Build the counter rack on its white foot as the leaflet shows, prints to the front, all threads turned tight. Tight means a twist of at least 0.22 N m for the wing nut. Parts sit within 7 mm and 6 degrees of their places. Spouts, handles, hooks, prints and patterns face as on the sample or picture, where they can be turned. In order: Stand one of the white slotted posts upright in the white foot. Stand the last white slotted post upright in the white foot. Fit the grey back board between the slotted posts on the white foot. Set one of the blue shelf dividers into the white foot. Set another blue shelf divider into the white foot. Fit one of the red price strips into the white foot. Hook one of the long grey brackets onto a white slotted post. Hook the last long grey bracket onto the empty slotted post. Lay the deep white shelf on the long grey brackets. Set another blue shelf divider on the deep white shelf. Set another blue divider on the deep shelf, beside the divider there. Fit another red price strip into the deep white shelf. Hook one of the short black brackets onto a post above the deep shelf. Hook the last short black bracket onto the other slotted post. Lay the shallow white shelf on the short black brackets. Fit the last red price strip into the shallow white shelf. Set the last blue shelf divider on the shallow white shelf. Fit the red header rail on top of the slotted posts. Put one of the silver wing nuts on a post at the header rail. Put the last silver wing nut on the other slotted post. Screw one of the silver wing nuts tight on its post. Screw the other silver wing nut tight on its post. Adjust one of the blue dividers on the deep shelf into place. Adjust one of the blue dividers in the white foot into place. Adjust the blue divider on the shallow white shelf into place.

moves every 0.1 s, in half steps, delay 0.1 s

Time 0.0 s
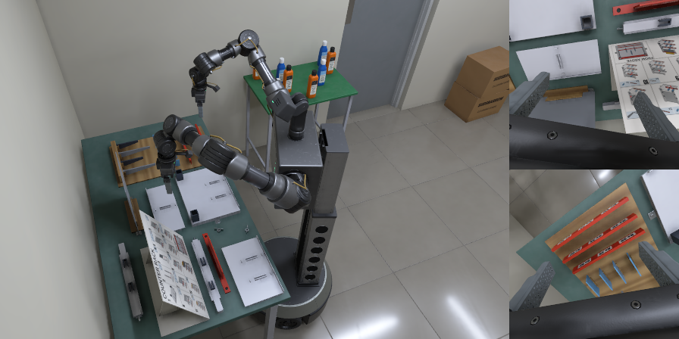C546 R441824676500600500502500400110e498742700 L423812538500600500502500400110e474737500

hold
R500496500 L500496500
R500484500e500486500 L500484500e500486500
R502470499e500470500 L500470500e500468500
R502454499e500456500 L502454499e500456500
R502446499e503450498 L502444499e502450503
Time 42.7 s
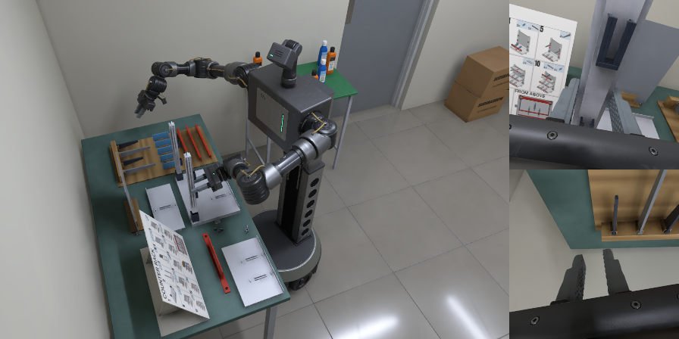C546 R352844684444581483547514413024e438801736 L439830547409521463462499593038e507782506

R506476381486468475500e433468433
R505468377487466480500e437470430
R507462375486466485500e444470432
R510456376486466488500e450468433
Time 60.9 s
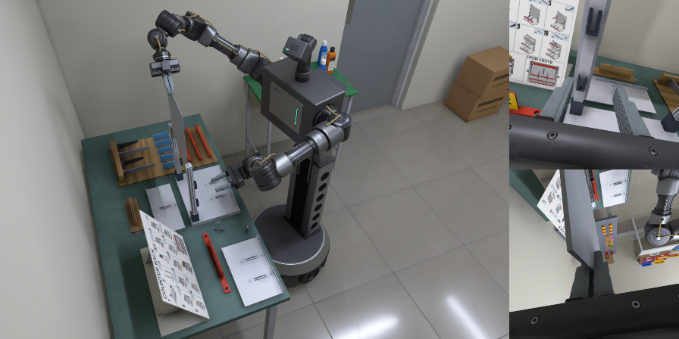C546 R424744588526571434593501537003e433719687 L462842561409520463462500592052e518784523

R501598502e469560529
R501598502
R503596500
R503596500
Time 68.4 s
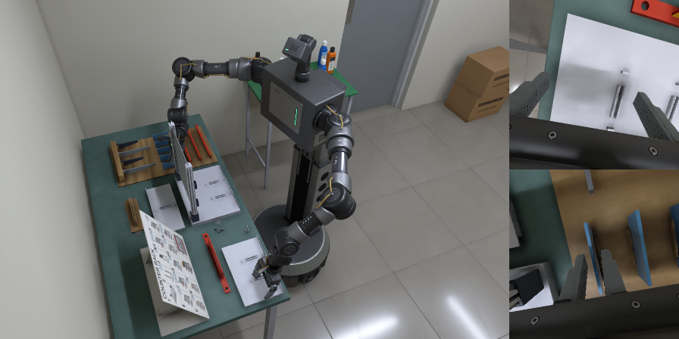C546 R400881635468594488463500593020e421777693 L516880460471596497463492593110e582777485

hold
hold
R500500500500500500480
hold
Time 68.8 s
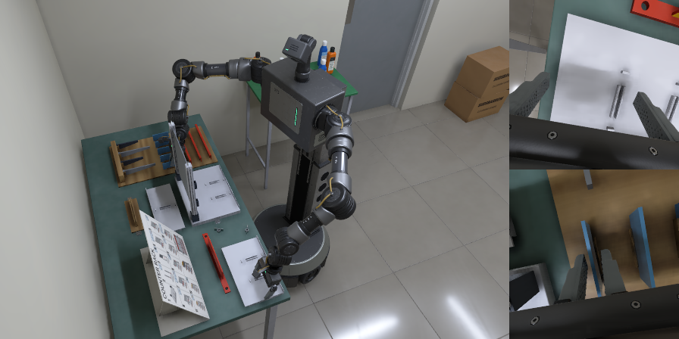C546 R400884635468594487463500593020e421779692 L516880460471596497463492593110e582777485

hold
hold
hold
hold
R500488500
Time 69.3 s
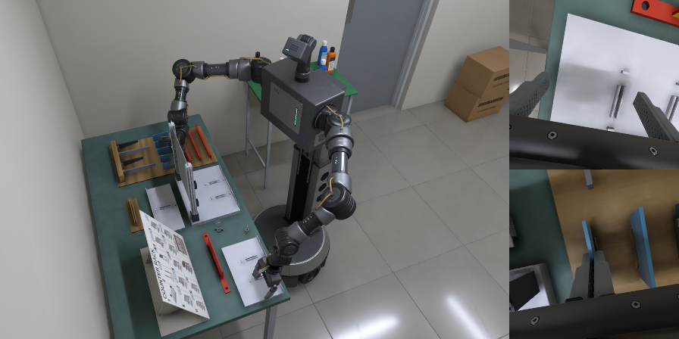C546 R400884635468594487463500593003e421779692 L516880460471596497463492593110e582777485

R500478500
R500468500
R504464499
R528454496
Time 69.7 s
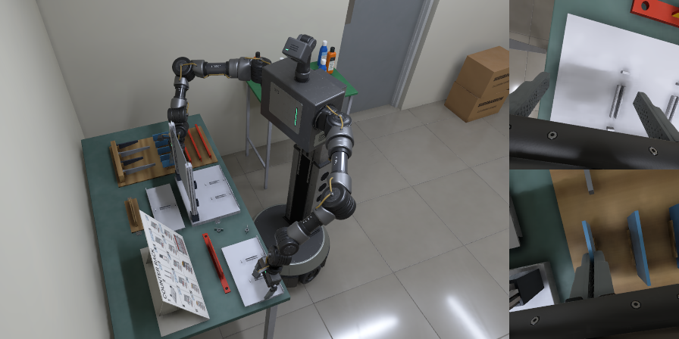C546 R401878635468594487463500593003e421775694 L516880460471596497463492593110e581777485

R552446495
R579446491500498500500e496462488
R595450485
R603458476
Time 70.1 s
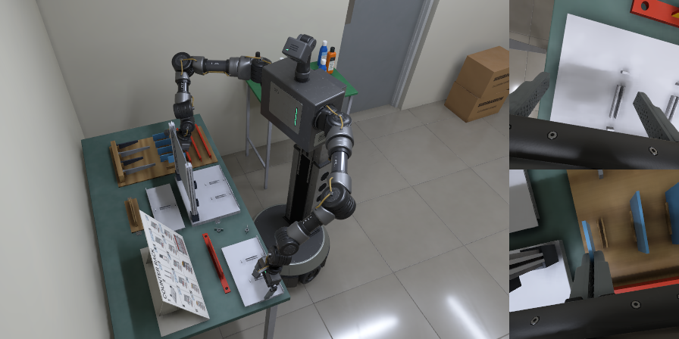C546 R414868633468594487462500592003e420769692 L516880460471596497463492593110e581777485

R604468467502498499500
R600480455
R595490443
R590500433503500500500e520498350
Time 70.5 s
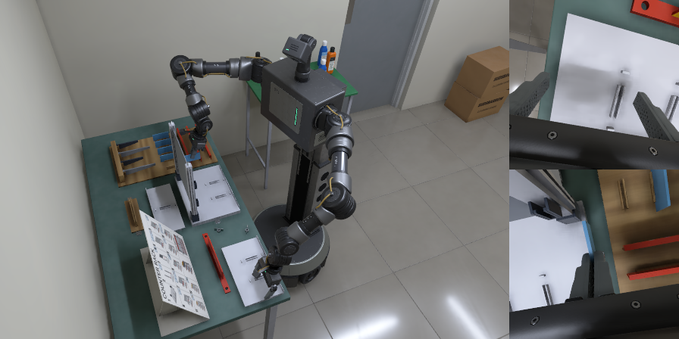C546 R432863627469594487461500592003e420766679 L516880460471596497463492593110e581777485

R587508422e533502345
R579514416e547496352 Le503502500
R574516412e556494360
R568512411e561496374
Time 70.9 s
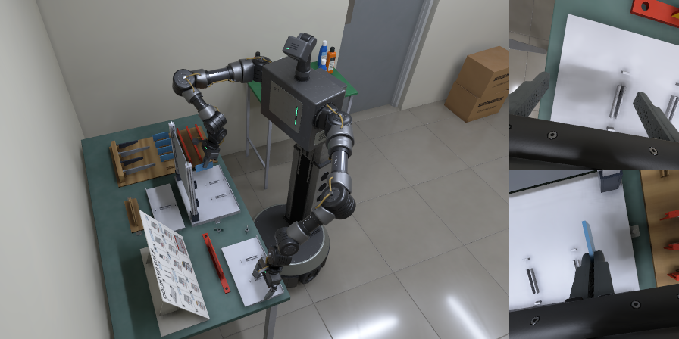C546 R448865611468594488461499592003e426766650 L516881460471596497463492593110e581776486

R568506409497502500500e562502388
R568508409e565508401
R565506411e573492405
R555518424e567500420
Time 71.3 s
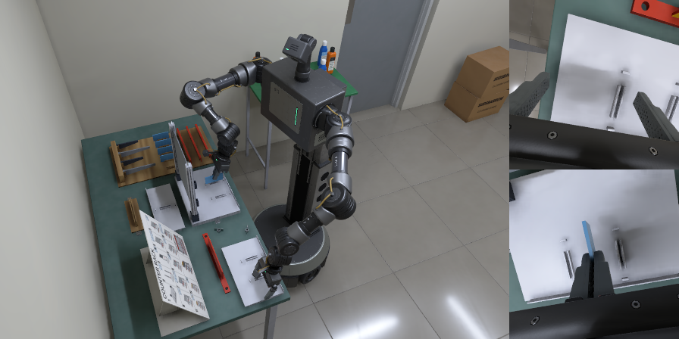C546 R462867593468594487462500593003e438766627 L516880460471596497463492593110e582777485

R541530442e550516443
R522540470
R507542489
R498528501
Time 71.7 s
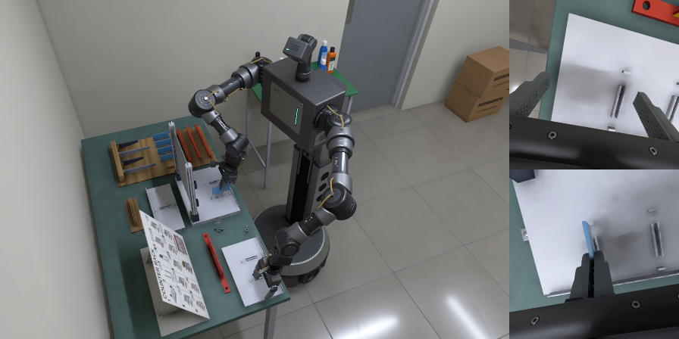C546 R469873583468594487462499593003e449769614 L516881460471596497463491593110e582777485

R498512501
hold
R503498500500502500500
hold
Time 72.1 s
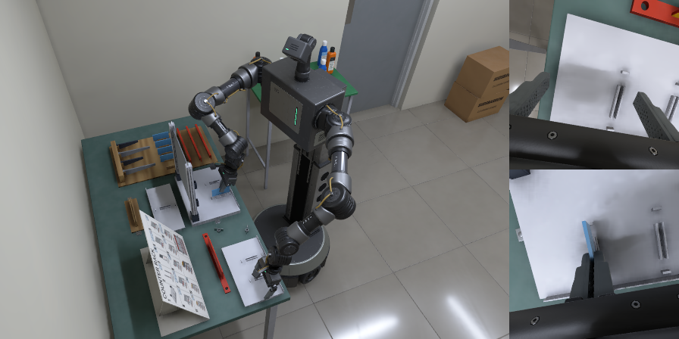C546 R469876583468594487462500592003e449772614 L516880460471596497463492593110e581777485

hold
R498500501
R498502501
R497508500
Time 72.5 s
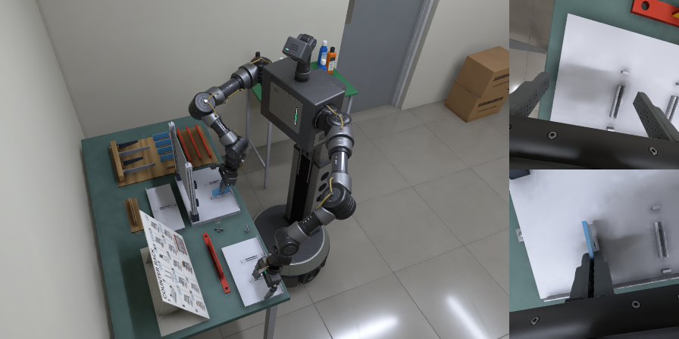C546 R469876583468594487463500593003e449772614 L516880460471596497463492593110e582777485

R497512500
R498512501
R500510500
R500512500
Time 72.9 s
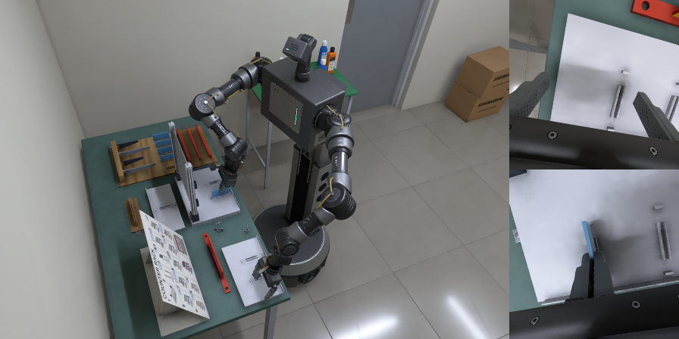C546 R468878583468594487463500593003e449774614 L516880460471596497463492593110e582777485

R500512500
R500512500
R500508500
hold
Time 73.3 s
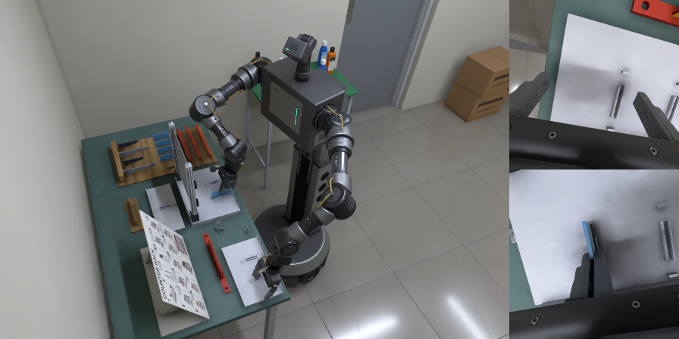C546 R468880583468594487463500593003e450776614 L516880460471596497463492593110e582777485

R500500500
hold
hold
R500500500501500502515
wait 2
R498500501
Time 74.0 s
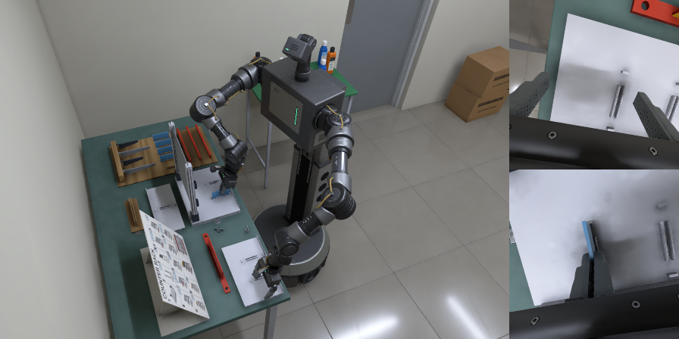C546 R469880583468594488463499593008e450776614 L516880460471596497463492593110e581777485

hold
hold
R500490500
R500476500
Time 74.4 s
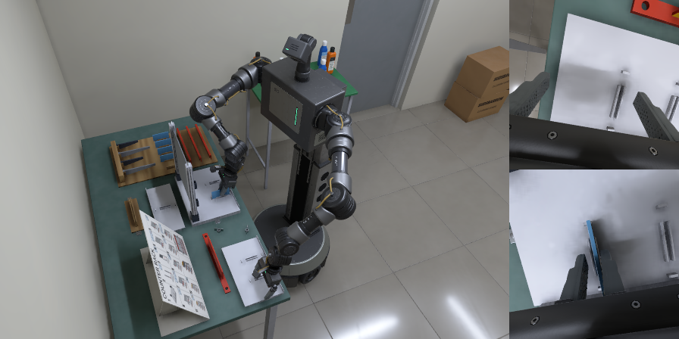C546 R468880583468594488463499593018e450776614 L516880460471596497463492593110e582777485

R500460500
R501446502
R491438517499500498503
R472440545501502494500e457438546
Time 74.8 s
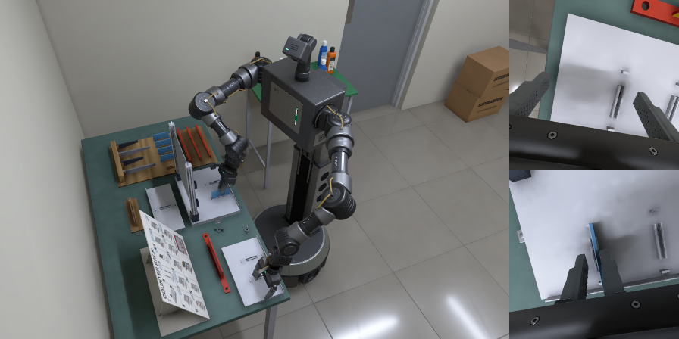C546 R468873583468594488463499593018e449770614 L516880460471596497463492593110e582777485

R451454571501504492500
R438472586498504491500
R431488594497504492500
R430500595498504494500
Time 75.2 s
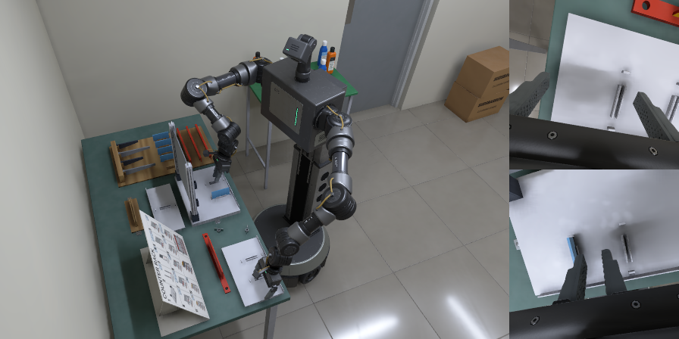C546 R460864595471595488464501593021e438761627 L516880460471596497463492593110e582777485

R430506593498504494500
R429510591498504494500e445504637
R425512586499504493500e453518648
R420514580501502492500e465528657
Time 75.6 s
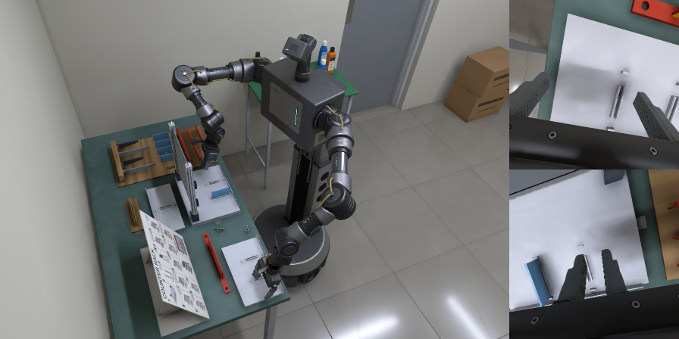C546 R446864613475596487467505594021e425761653 L516880460471596497463492593110e582777485

R413516578503500490500
R409512571505496491500
R406506565507496489500
R404502559509496488500
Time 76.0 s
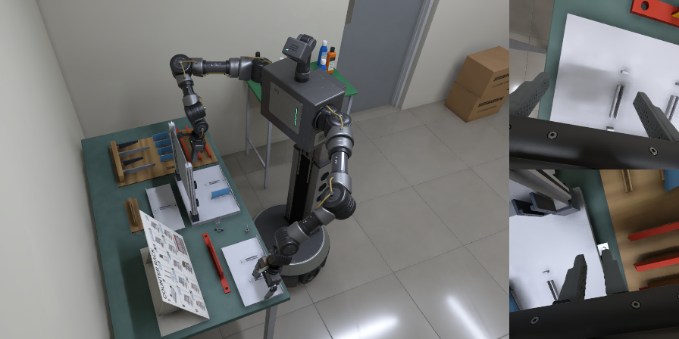C546 R427867630482598489467505594021e420765687 L516880460471596497463492593110e582777485

R400500558509494488500
R399498556509494488500e505504542
R403502555510494487500e503508526
R407508553510496484500e498510501
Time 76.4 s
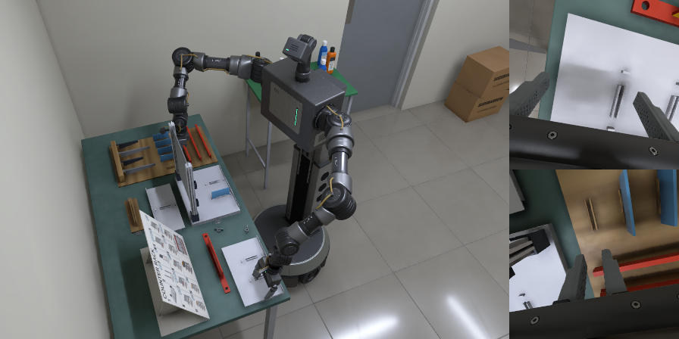C546 R410867640490599494464502593021e421765696 L516880460471596497463492593110e582777485

R426520542510496487500e495512481
R457532523507498492500
R483534508
hold
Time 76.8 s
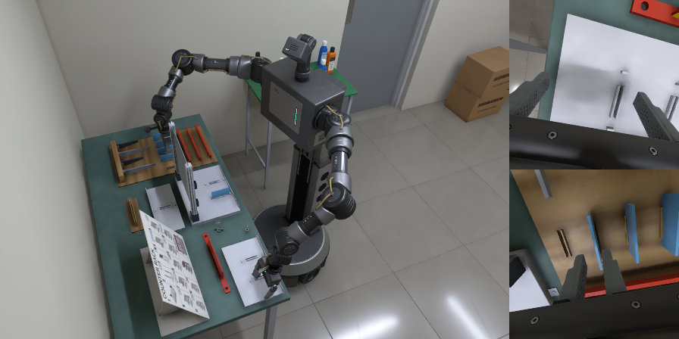C546 R395871649499600500462500593021e420768694 L516880460471596497463492593110e582777485

R500504500500500500500
hold
hold
R502512499
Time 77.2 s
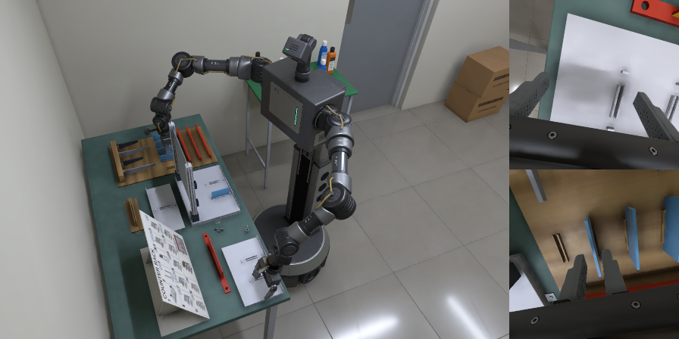C546 R395874649500600500462500593021e420770693 L516880460471596497463492593110e582777485

R503526500
R503536500
R500538500500502500500
R500534500
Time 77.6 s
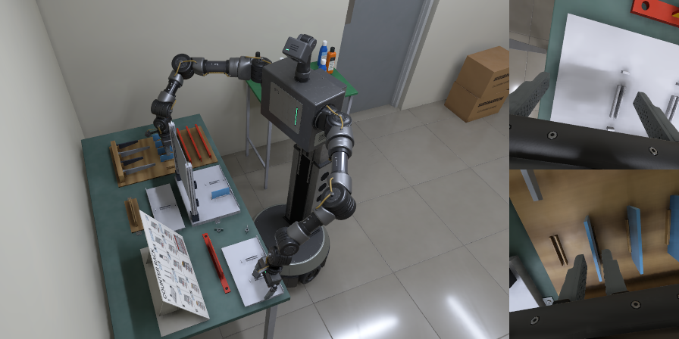C546 R395878649500600500462500593021e420772692 L516880460471596497463492593110e582777485

R500528500
R500516500 L500500500
R500506500
hold
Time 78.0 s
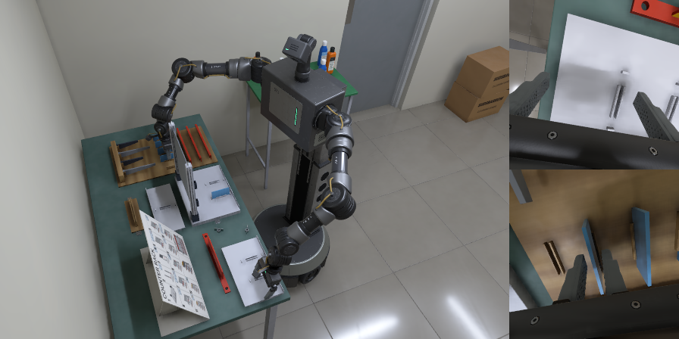C546 R395884649500600500463500593021e420776690 L516880460471596497463492593110e582777485

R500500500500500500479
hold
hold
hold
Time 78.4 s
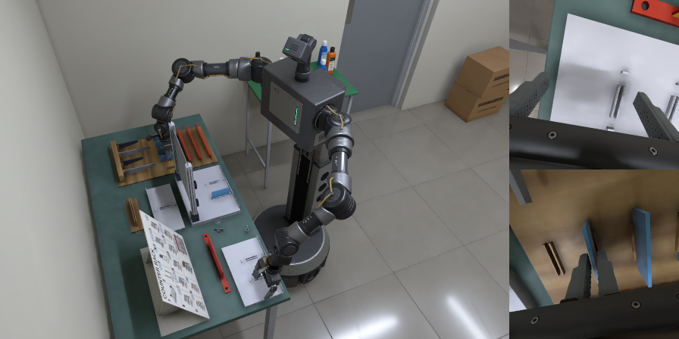C546 R395884649500600500463500593003e420776690 L516880460471596497463492593110e582777485

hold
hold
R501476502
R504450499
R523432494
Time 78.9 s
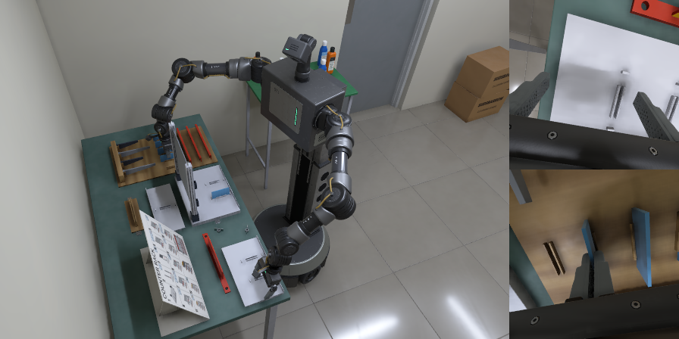C546 R395883649500600500463500593003e420775691 L516880460471596497463492593110e582777485

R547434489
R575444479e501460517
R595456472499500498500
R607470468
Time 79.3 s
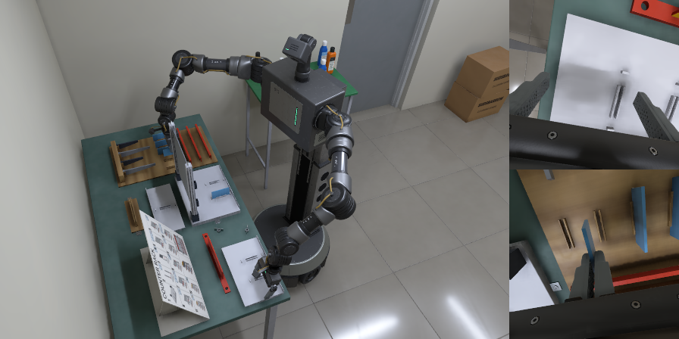C546 R403870647499600500463500593003e421767695 L516880460471596497463492593110e582777485

R610478465
R610484462
R610488459500500500500
R607492452e495498432
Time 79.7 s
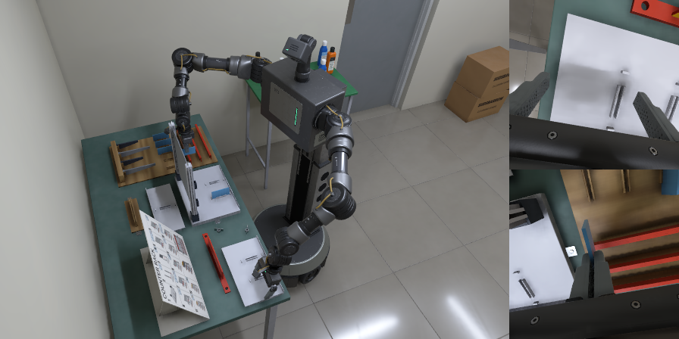C546 R424865640500600499463500593003e420765693 L516880460471596497463492593110e582777485

R604496444e498500413
R593500430e503504396
R581504419e510510386
R570508407e520508376
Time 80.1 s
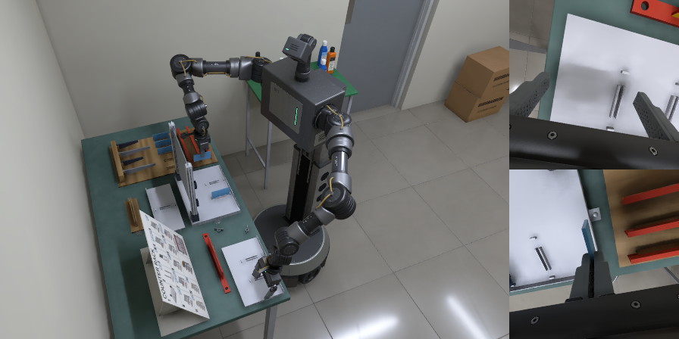C546 R445864629499600499463500593003e420765676 L516880460471596497463492593110e581777485

R560514405
R548530415
R534542433
R517550464
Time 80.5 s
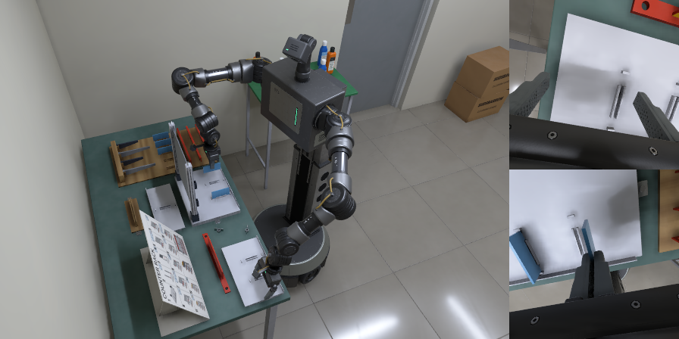C546 R457867611500600500463500593003e425769653 L516881460471596497463492593110e582777485

R503546488
R498530501500498500500
hold
R500500500500500500500
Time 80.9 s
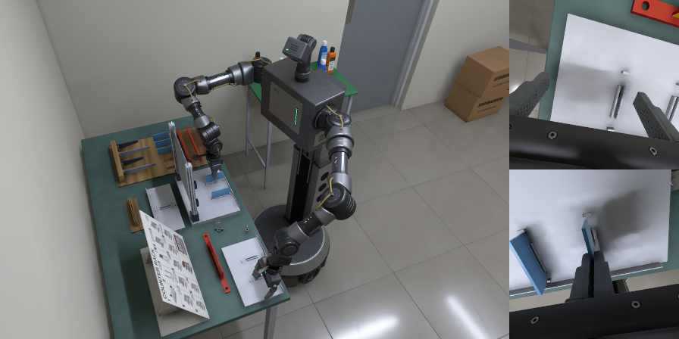C546 R459876606500600500463500593003e427776648 L516880460471596497463492593110e582777485

hold
hold
R500502500
R498506501
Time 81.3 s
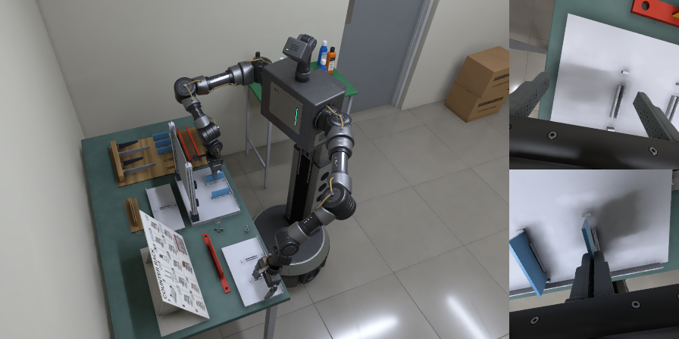C546 R459876606500600500463500593003e427776648 L516880460471596497463492593110e582777485

R498510501
R500512500
R500512500
R500512500
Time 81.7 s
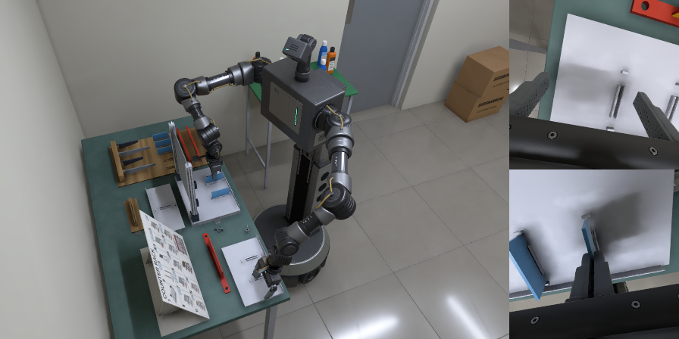C546 R459877606500600500463500593003e427777648 L516880460471596497463492593110e582777485

R500512500
R500512500
R500508500
hold
